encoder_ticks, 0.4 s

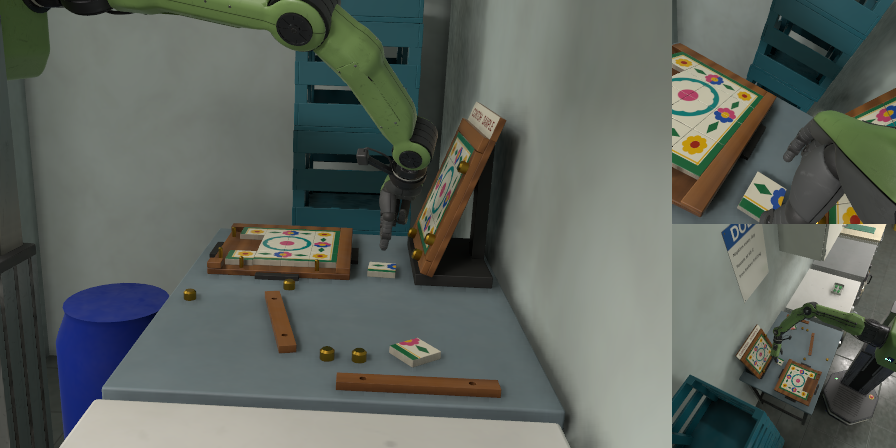R joints -55 83 60 39 83, 267 -626 913, -2 12 -99, 100 8 -1, 41, tips 15 8 124, 15 85 125, 6 44 74, -10 40 66. Torso joints 811. Base. Camera -955 -700 1283, 95 13 -27, 14 -99 3
1423,2992,2728,2491,2997,41,15,8,124,15,85,125,6,44,74,-10,40,66,811,0,0,2048

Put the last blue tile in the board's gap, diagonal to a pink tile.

1421,2997,2720,2507,3002,41,15,9,124,16,85,125,6,44,74,-10,40,66,792,0,0,2048
